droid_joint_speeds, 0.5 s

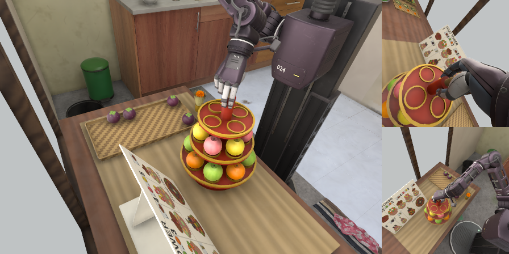R joints 130 24 -114 111 88 -54 66, 478 26 300, 0 -1 -100, 91 41 -1, 25, tips 13 20 105, 20 57 105, 6 59 105, -8 36 47, -18 35 43. Torso joints 648. Base. Camera 903 325 659, -51 -53 -67, -75 66 6

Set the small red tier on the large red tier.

[-0.01, 0.00, -0.01, 0.01, -0.02, 0.01, 0.01, 0.87, 0.000, -0.022, 0.007, 0.002, 0.009, 0.003, 0.001, 0.011, 0.005, 0.000, 0.000, 0.000, 0.000, 0.000, 0.000, 0.000, 0.000, 0.000, 0.000]
